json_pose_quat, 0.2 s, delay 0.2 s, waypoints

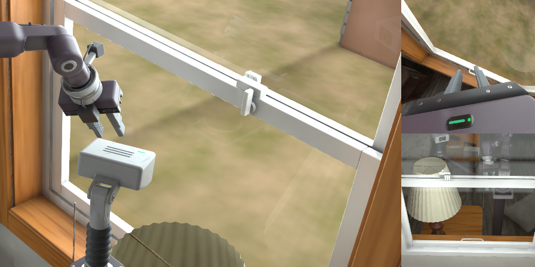R 439 -121 1247, 54 9 -84, 54 -80 26, 35. Camera -384 -989 1981, 68 52 -52, 66 -74 12
{"arm": {"position": [0.439, -0.121, 1.247], "rotation": [0.049, 0.906, 0.312, 0.281], "gripper": 0.035}}

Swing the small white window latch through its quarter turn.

{"arm": {"position": [0.439, -0.171, 1.280], "rotation": [0.062, 0.895, 0.209, 0.390]}}
